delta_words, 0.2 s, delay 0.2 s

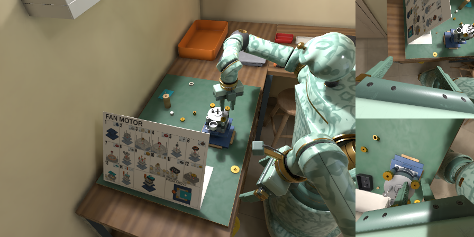R 131 737 756, 0 100 0, 98 0 19, 31. L 139 593 334, -40 86 30, 58 -1 81, 110. Base. Camera 1728, -8 72 69, 99 11 0

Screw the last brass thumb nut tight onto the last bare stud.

R right 1 up 39 tipaway 0 L right 0 B500500500
